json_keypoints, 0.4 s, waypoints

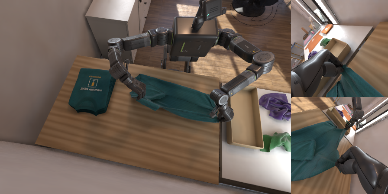R 481 -357 244, 17 -3 -98, 17 98 0, 0, tips 13 48 122, 21 48 125, 2 49 125, -13 47 121, -28 49 109. L 591 160 133, 0 0 -100, -53 -85 0, 0, tips 14 -41 125, 21 -53 126, 4 -48 125, -12 -47 121, -27 -49 109. Base. Camera 861 -297 1070, -40 -2 -92, -3 100 -1
{"right": {"points": [460.2, -353.4, 362.6, 478.9, -367.0, 244.4, 482.4, -347.3, 244.4], "thumb": [13.0, 47.5, 122.2], "index": [21.4, 48.3, 125.0], "middle": [1.8, 49.0, 125.2], "ring": [-12.9, 46.8, 121.4], "little": [-28.0, 49.1, 109.3]}, "left": {"points": [590.8, 160.1, 253.5, 586.0, 151.6, 133.5, 596.6, 168.5, 133.5], "thumb": [14.2, -41.4, 125.2], "index": [21.2, -52.7, 126.3], "middle": [3.9, -48.4, 124.8], "ring": [-12.1, -47.3, 121.2], "little": [-27.0, -49.4, 109.0]}, "base": [0.0, 0.0, 0.000]}

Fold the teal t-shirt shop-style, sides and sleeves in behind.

{"right": {"points": [454.0, -347.5, 374.7, 474.6, -361.2, 256.9, 478.4, -341.6, 256.9], "thumb": [20.0, 76.4, 105.2], "index": [18.6, 27.9, 114.2], "middle": [4.9, 38.9, 120.0], "ring": [-12.9, 47.1, 121.4], "little": [-27.8, 49.4, 109.3]}, "left": {"points": [589.6, 161.9, 256.3, 584.8, 153.4, 136.3, 595.4, 170.4, 136.4], "thumb": [19.7, -80.6, 104.0], "index": [18.8, -28.5, 115.3], "middle": [4.9, -39.7, 120.0], "ring": [-12.1, -47.5, 121.6], "little": [-27.1, -49.4, 109.0]}, "base": [-0.1, 0.0, 0.000]}
